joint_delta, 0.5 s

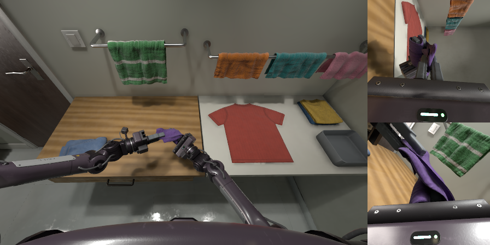R joints 3 4 -26 72 -20 27 134, 544 67 949, 70 70 14, 43 -57 70, 5. L joints 56 57 -110 93 28 28 -33, 499 101 980, 44 -89 -14, -3 -17 99, 6. Torso joints 849. Base. Head 0 52. Camera 130 2 1553, 61 0 -79, 0 -100 0

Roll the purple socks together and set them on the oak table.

R484450584487405475723502 L340379593316710628529499 B500500500 E500500
